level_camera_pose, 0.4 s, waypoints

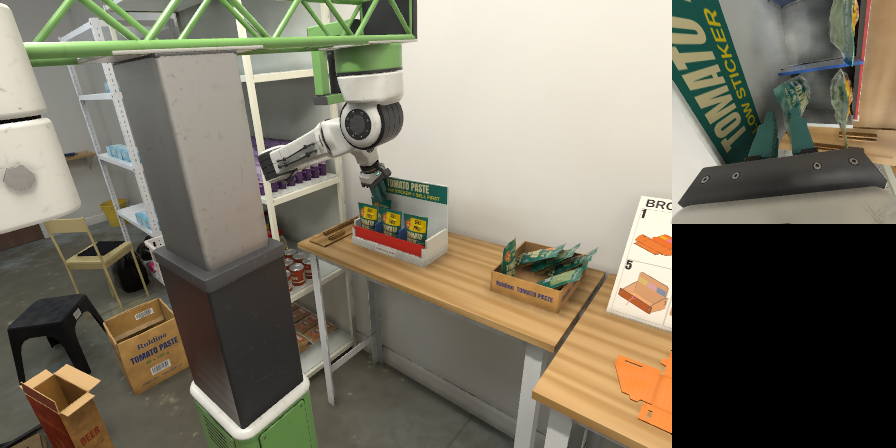R 125 463 1359, 26 93 25, -68 36 -65, 21. Base. Camera 631, -3 38 92, 100 9 0
R531616590526593525432536435021 B500500500

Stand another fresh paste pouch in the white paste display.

R542609576521596519417528451021
